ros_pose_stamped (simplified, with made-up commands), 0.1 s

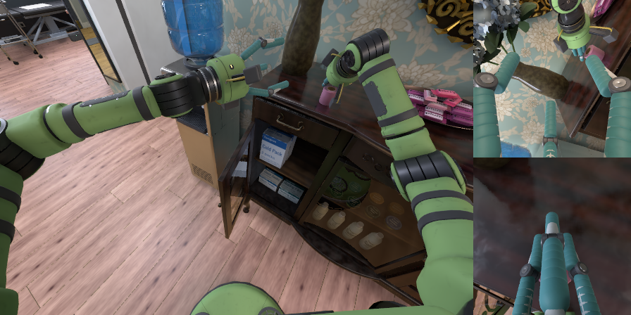R 701 -355 1106, 72 -22 -66, 6 -93 37, 25. L 537 -116 1234, 42 -90 4, -73 -37 -58, 80. Camera 128 -5 1406, 65 -4 -75, -6 -100 0
right_pose: {position: {x: 0.7013, y: -0.3554, z: 1.1063}, orientation: {x: 0.906, y: 0.102, z: 0.377, w: 0.163}}
right_gripper: {position: 0.0254}
left_pose: {position: {x: 0.5367, y: -0.1155, z: 1.2340}, orientation: {x: 0.445, y: -0.531, z: 0.697, w: 0.185}}
left_gripper: {position: 0.0800}

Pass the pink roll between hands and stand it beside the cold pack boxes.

right_pose: {position: {x: 0.6747, y: -0.3434, z: 1.1042}, orientation: {x: 0.908, y: 0.102, z: 0.373, w: 0.162}}
right_gripper: {position: 0.0255}
left_pose: {position: {x: 0.5489, y: -0.1492, z: 1.2288}, orientation: {x: 0.472, y: -0.523, z: 0.688, w: 0.172}}
